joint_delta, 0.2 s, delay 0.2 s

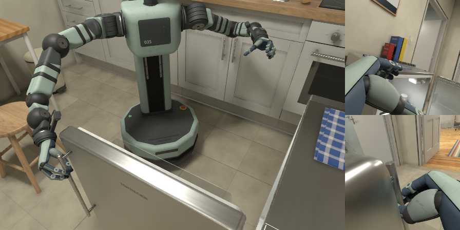R joints 104 39 18 50 -27 -10 24, 726 -371 744, 45 71 -53, 85 -53 0, 2, tips 13 32 104, 17 44 105, 3 49 106, -10 47 102. L joints 137 129 59 128 23 -11 -42, 424 358 882, 56 -80 -22, -80 -46 -40, 81, tips 13 10 103, 18 -89 104, 3 -89 105, -11 -90 102. Torso joints 491. Camera 1231 -146 1337, -75 14 -65, 21 98 -3

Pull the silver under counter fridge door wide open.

R664529413799522635410498t499504499i500498499m500496499r500499499 L500500501500500500500500
